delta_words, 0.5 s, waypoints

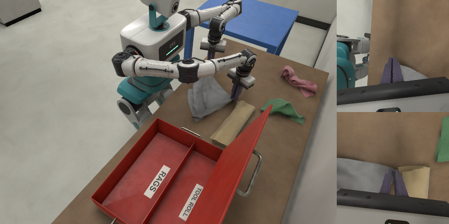R 356 878 848, 0 100 0, 62 0 -79, 10. L 241 832 1053, 1 100 0, 96 -1 -26, 2. Base. Camera 904, 0 76 65, 100 -1 0

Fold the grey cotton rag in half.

R left 5 up 19 away 6 tipaway 0 close 4 L close 2 B500500500
